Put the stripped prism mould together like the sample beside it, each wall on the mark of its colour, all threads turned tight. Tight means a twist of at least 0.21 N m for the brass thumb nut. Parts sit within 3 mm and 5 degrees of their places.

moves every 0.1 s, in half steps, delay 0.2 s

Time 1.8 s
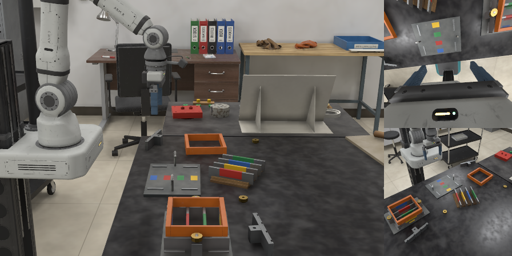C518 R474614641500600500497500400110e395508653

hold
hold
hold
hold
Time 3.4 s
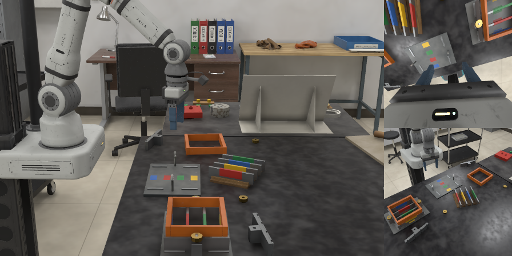C518 R491624621499600501472500404066e416512645

R571546412499544498500
R571546412498544501500
R571544412498546501500
R571546412499546498500
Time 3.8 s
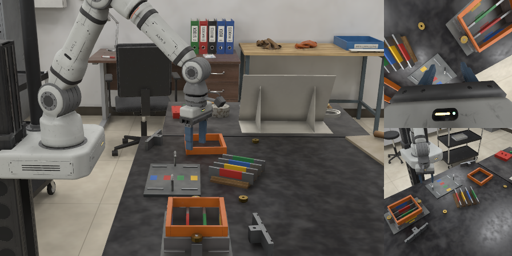C518 R508635600499600500439500421063e439524631

R571546412499546498500
R571544412499546498500
R572544414499544498500
R572546414499542498500
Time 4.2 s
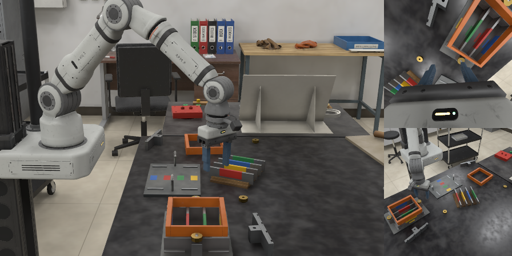C518 R523645581499600500416500446063e453540619

R572548414499540498500
R571548415499536498500
R565548421499532498500
R557550430499526498500
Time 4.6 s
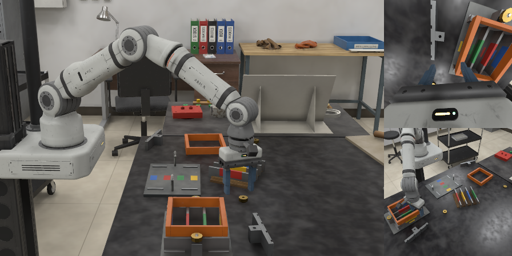C518 R537654564499600501405500470063e463556610

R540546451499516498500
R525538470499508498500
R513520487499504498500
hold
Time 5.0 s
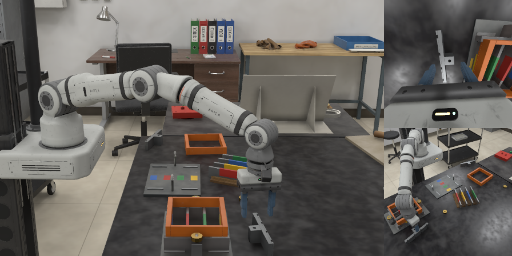C518 R547665551500600500401500486063e471584601

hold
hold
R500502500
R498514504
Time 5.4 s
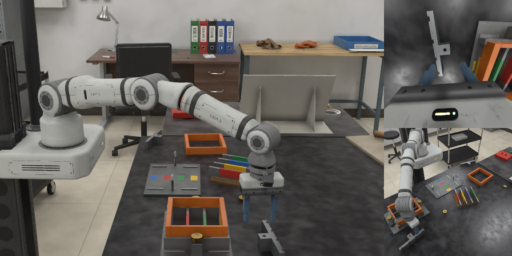C518 R548666550500600500401500487063e472590600

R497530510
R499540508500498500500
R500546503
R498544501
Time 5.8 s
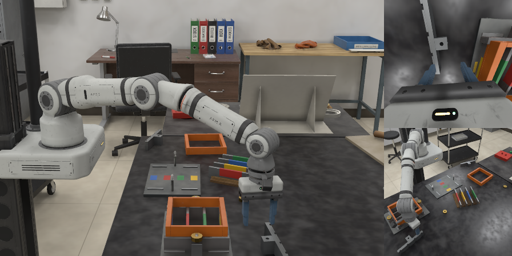C518 R548671552500600500401500487063e472590600

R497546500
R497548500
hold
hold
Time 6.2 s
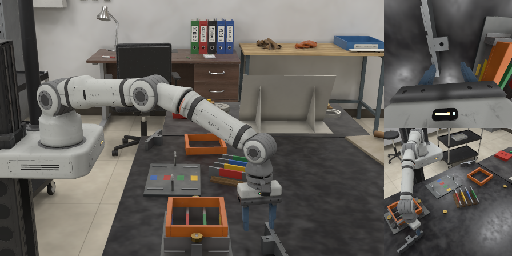C518 R548674552504600500401504486062e472591600

R494520502
R488492507500498510500
R469456519499482508500
R448426531499464506500
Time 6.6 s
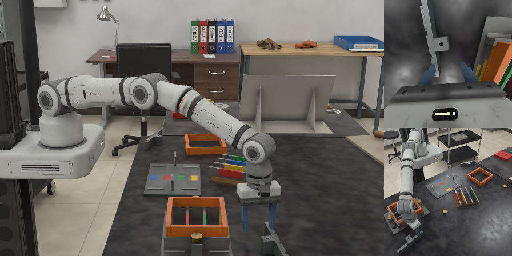C518 R548674552503600501401503485063e472590600

R436426535500450503500
R433450534502442503500
R434466536502440503500
R434474536501440502500
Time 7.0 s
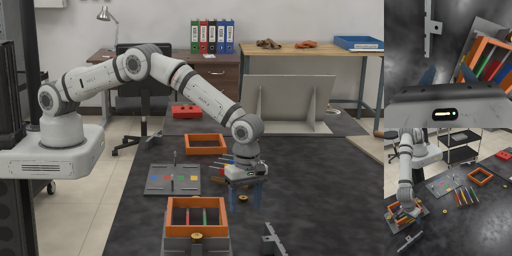C518 R535660559500600501412500452063e464564605

R436480535501440502500
R437482534502440503500
R437484534502440503500
R437484534501440502500
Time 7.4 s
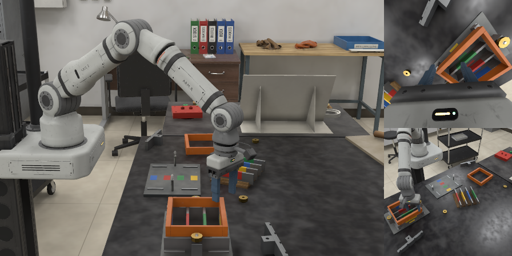C518 R521655567498600501442500418063e456548609

R439484535501440502500
R437484536501440502500
R434486536501440502500
R430486537501440502500
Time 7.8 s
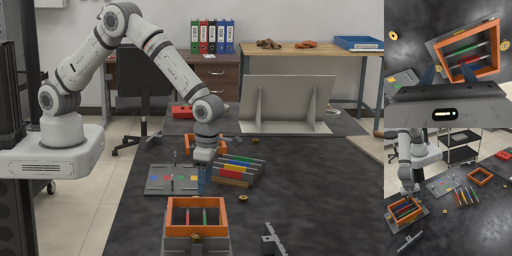C518 R507652575497600501484500401063e448537614

R428488538500444500500
R431494538500450500500
R443506531501466502500
R460514521501482502500
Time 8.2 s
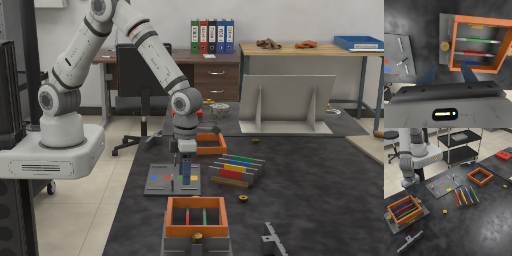C518 R494650582497600500522500402063e441530619

R480512510
hold
hold
hold
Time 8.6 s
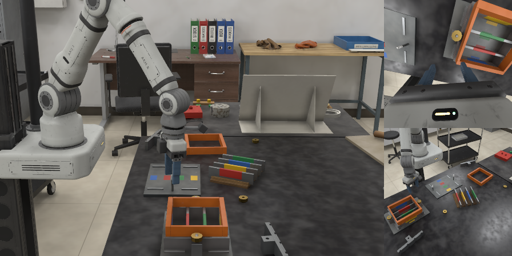C518 R487652586496600500534501406063e436526621

B502500500
B506500500
B508500500
hold
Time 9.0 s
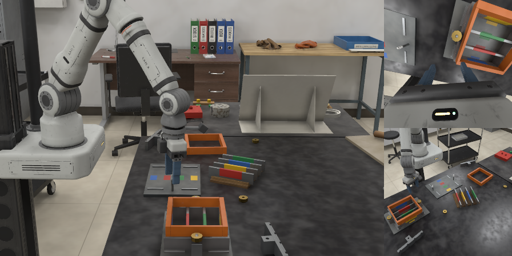C518 R487652586496600500534501406063e437526621

hold
hold
hold
hold
